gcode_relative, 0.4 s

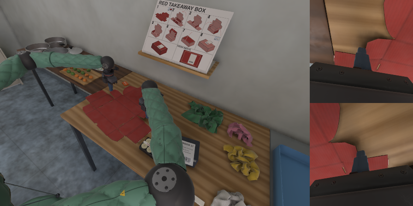R 849 -186 835, 0 -1 -100, -1 -100 1, 0. L 852 188 835, 0 1 -100, 0 -100 -1, 0. Base. Camera 394 -571 1475, 60 45 -66, 66 -75 8

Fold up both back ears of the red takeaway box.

T1 G91 G1 X-0.8 Y7.7 Z19.5 A2.3 B0.2 C-0.2 S0.3
T2 G91 G1 X0.1 Y-7.3 Z19.0 A-2.3 B-0.1 C-0.4 S0.0
